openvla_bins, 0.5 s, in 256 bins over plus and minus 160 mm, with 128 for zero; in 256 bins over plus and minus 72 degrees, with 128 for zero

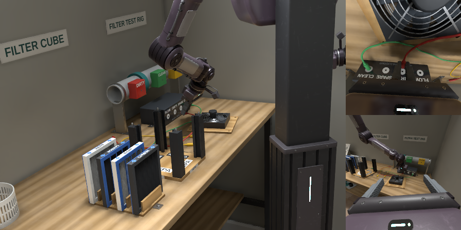R 503 -210 1646, -98 8 20, 14 -49 86, 110. L 50 -16 1806, -37 77 52, -48 32 -82, 11. Base. Camera 1425, -8 -94 -33

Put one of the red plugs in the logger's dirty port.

128 128 128 128 128 128 255 121 126 131 130 127 131 0 128 128 128
